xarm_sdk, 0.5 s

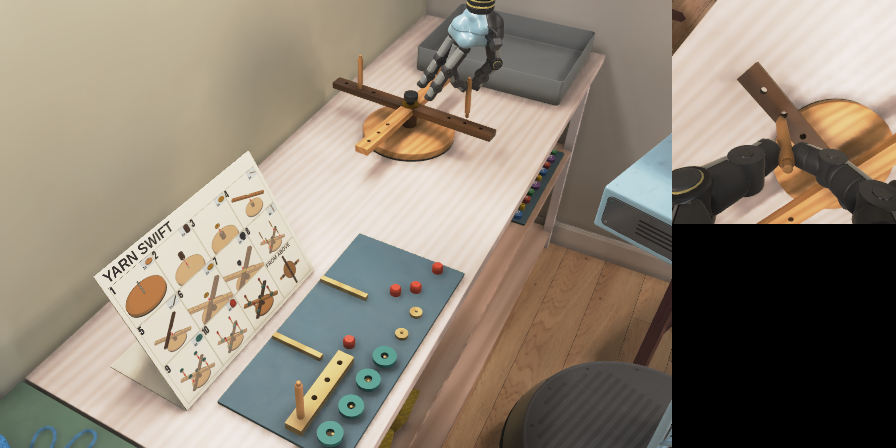R 659 -72 199, 0 0 -100, 50 87 0, 6, tips 0 -14 175, 30 106 172, 0 15 177, -30 103 174. Base. Camera -171 1125 1006, 55 -52 -65, -69 -73 -1
arm.set_servo_cartesian([659.2, -71.6, 198.8, 180.0, 0.0, 149.9])
arm.set_gripper_position(33)
arm.move_thumb(0.0, -14.3, 174.7)
arm.move_index(30.3, 105.8, 171.6)
arm.move_middle(0.0, 14.9, 176.8)
arm.move_ring(-30.3, 102.8, 173.5)
base.move(0.0, 0.0, 0.0)

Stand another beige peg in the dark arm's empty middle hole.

arm.set_servo_cartesian([655.8, -72.8, 183.8, 176.5, 0.1, 150.0])
arm.set_gripper_position(0)
arm.move_thumb(0.0, 10.4, 161.6)
arm.move_index(30.3, 105.7, 171.7)
arm.move_middle(0.0, -23.7, 154.3)
arm.move_ring(-30.3, 108.7, 169.7)
